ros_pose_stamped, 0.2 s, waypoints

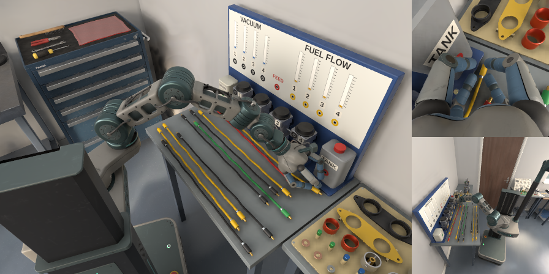R -147 -723 49, -45 -56 -70, -12 81 -58, 28, tips 0 -24 157, 23 0 158, 0 23 158, -24 0 158. Base. Camera -591 -283 800, 70 -14 -70, -26 -96 -7
pose: {position: {x: -0.1471, y: -0.7233, z: 0.0488}, orientation: {x: -0.017, y: -0.921, z: 0.310, w: 0.237}}
gripper: {position: 0.0282}
thumb: {thumb_x: 0.0000, thumb_y: -0.0238, thumb_z: 0.1574}
index: {index_x: 0.0234, index_y: 0.0000, index_z: 0.1576}
middle: {middle_x: 0.0000, middle_y: 0.0234, middle_z: 0.1577}
ring: {ring_x: -0.0236, ring_y: 0.0000, ring_z: 0.1577}
base: {forward: 0.0000, left: 0.0000, turn_left: 0.000}

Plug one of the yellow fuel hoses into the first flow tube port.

pose: {position: {x: -0.1492, y: -0.7265, z: 0.0315}, orientation: {x: -0.017, y: -0.920, z: 0.307, w: 0.242}}
gripper: {position: 0.0287}
thumb: {thumb_x: 0.0000, thumb_y: -0.0237, thumb_z: 0.1578}
index: {index_x: 0.0230, index_y: 0.0000, index_z: 0.1575}
middle: {middle_x: 0.0000, middle_y: 0.0233, middle_z: 0.1577}
ring: {ring_x: -0.0232, ring_y: 0.0000, ring_z: 0.1575}
